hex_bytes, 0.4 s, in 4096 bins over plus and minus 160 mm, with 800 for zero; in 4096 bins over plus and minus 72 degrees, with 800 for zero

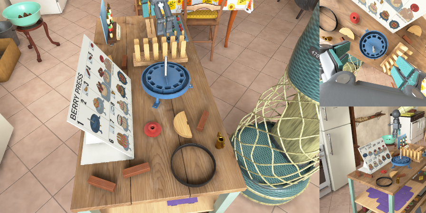R -16 378 671, 0 100 0, -41 0 91, 112. Base. Camera 726, -1 77 64, 100 1 0

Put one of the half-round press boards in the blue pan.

8E4BD2B747F57FE5B1002800800800
